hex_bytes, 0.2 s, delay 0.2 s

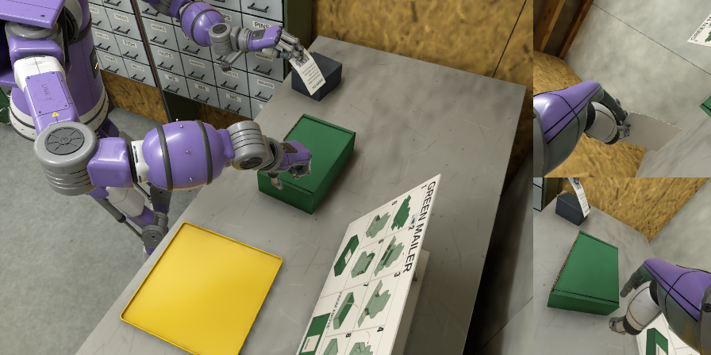R 14 758 619, 2 100 2, 79 -3 62, 24, tips 15 19 124, 15 74 125, 6 43 74, -10 40 66. L 51 731 1030, 85 51 -10, -46 82 34, 0, tips 15 -43 124, 24 -53 125, 6 -54 125, -10 -43 56. Base. Camera 914, -4 77 63, 100 5 0

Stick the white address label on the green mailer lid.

7D585F8098118097B4BEE800800800800800800800800800800800800A127498297F57D57E6FFF800800800800800800800800800800800800800800800
